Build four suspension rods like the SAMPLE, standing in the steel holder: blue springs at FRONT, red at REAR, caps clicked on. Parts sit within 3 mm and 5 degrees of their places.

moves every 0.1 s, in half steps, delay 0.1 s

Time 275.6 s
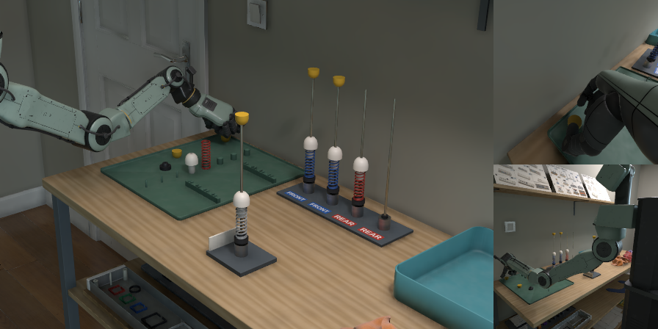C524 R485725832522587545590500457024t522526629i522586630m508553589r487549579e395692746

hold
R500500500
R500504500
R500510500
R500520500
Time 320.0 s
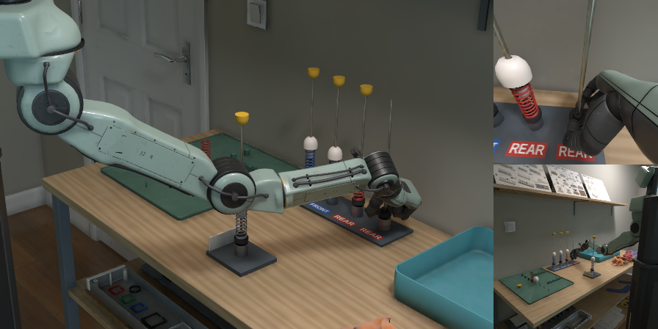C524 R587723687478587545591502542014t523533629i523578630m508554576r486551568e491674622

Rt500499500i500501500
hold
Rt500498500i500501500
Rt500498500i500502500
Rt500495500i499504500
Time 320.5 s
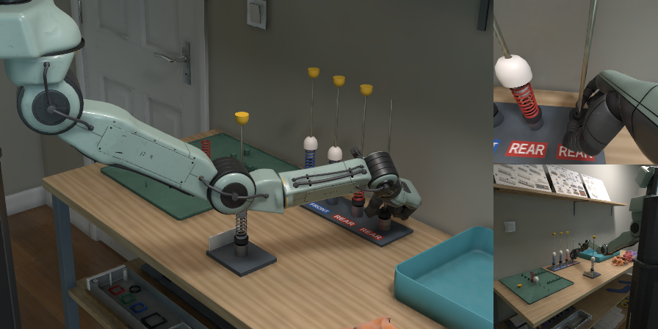C524 R587723687478587545591502542016t523531629i523579631m508554576r486551568e491674622

Rt500493501i499508500m500499505r500498504
Rt499496500m500498508r501497507
Rm500498509r501497508
Rm500500507r500499507
Rm500501505r500500505
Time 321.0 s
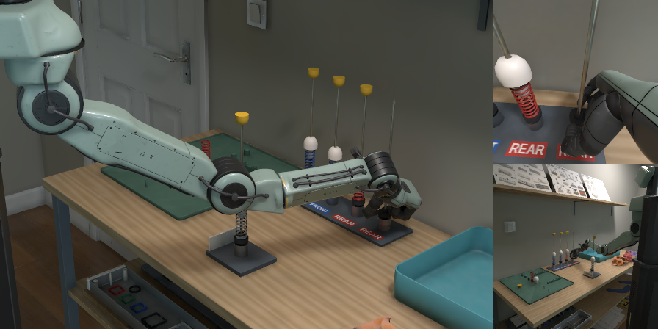C524 R587723687478587545591502542025t522525629i522588631m508551585r487548575e491674622

Rm500501503
hold
Rm500500501
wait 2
R501500486t500501500i500499500
R504498470
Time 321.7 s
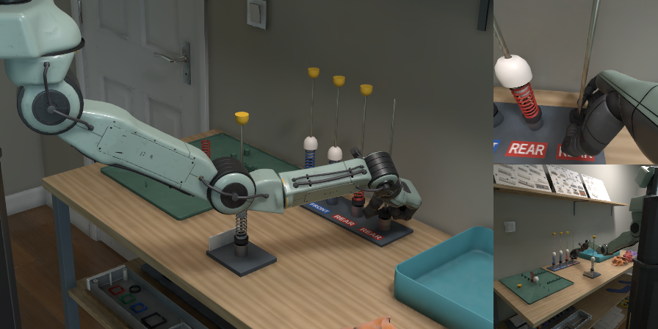C524 R587723687478587545591502542025t522525629i522588631m508552589r487548579e491674622

R503490450500500498500
R501478440500500494500
R495460446499500490500
R488440461499498486500
R486430467499498482500
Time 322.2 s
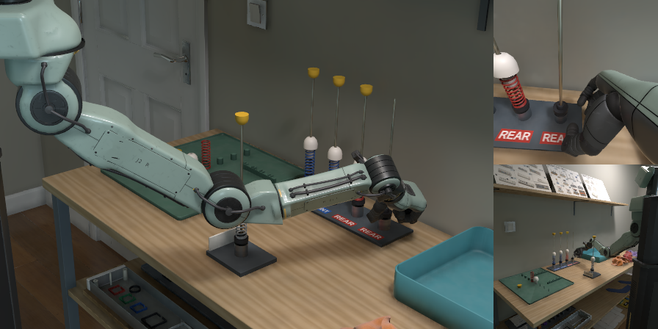C524 R587718674482588545591497542024t522526629i522587631m508552589r487548579e488680615

R484418467499500480500
R480408465497500478500
R474404465497498478500
R464406468499500478500
R449412477499502480500
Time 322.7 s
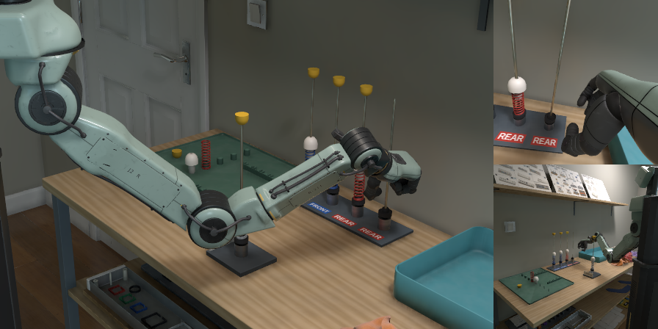C524 R584697665499590543589481542024t522526629i522587631m508552589r487548579e481689611

R439418485499504482500
R428422492501506484500
R422426500503506486500
R417430510503504488500
R417434518505504490500
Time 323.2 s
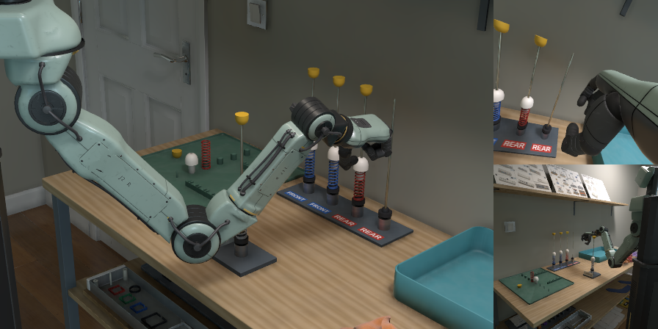C524 R566672659521588543585462536024t522526629i522587631m508552589r487548579e473697610

R417438524506504492500
R414438530506502494500
R414442536508500496500
R416446542510500499500
R418448546510500499500
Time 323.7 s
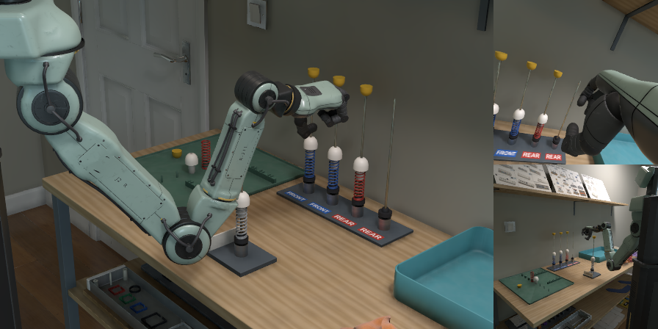C524 R543654666530583547583453530024t522526629i522587631m508552589r487548579e467700615

R419452554510498501500
R423460562512498505500
R428468570512500507500
R440482583511502511500
R453500592509504516500
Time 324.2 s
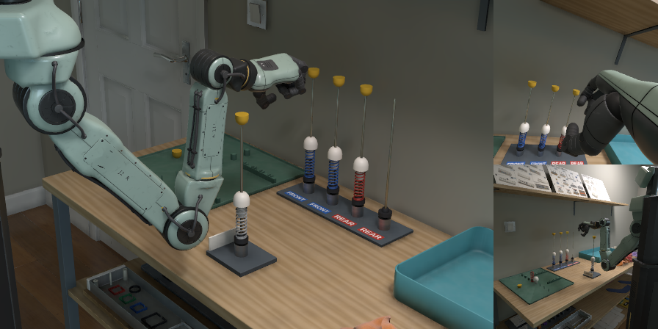C524 R521642681529578556584451524024t522526629i522587631m508552589r487548579e465698629

R469522597507508518500
R483540595505510518500
R489552592503512518500
R489556590503512516500
R486558587505512516500
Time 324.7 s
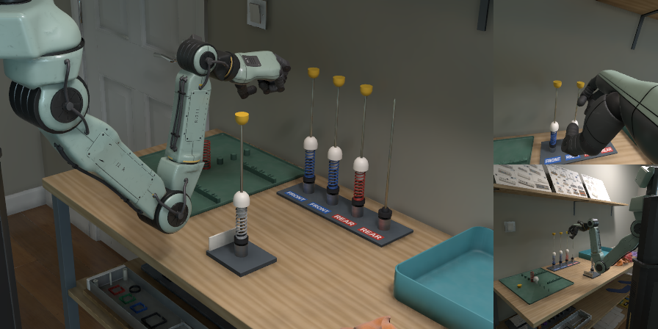C524 R512649707520579558593465514024t522526629i522587631m508552589r487548579e453698645

R482558587505512514500
R478558587505510512500
R472556587507508512500
R468554584507508512500
R462552582507506512500
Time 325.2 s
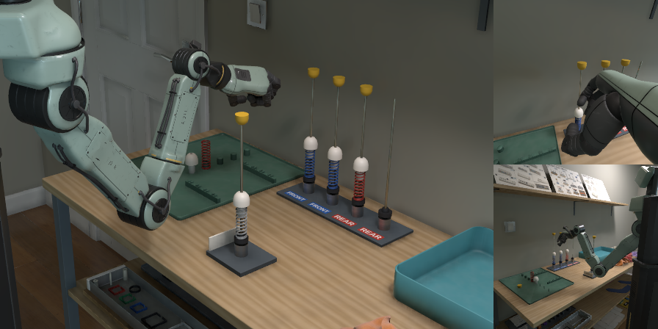C524 R505665731515579560598479504024t522526629i522587631m508552589r487548579e441700651

R458554580507506512500
R458556578505504510500
R456560574504502508500
R452564570502500508500
R453568566500500508500
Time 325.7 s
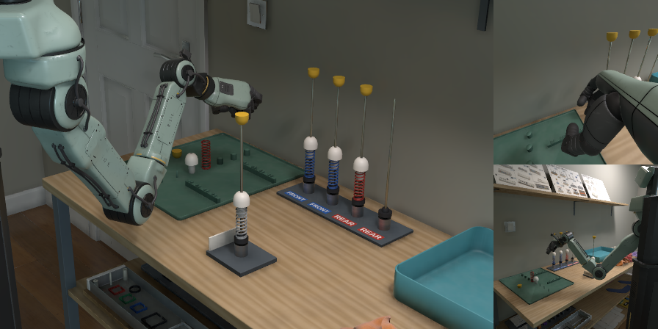C524 R493681754509577563599490498024t522526629i522587631m508552589r487548579e432700656

R453568564500500506500
R453568564500498506500
R453566564500498508500
R455562558500500508500
R461556550500500506500
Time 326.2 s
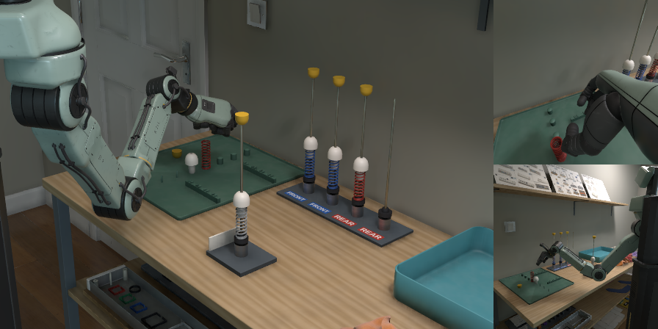C524 R479700772503578562600497499024t522526629i522587631m508552589r487548579e425699660

R474538535500498504500
R485520521
R494508508
hold
hold
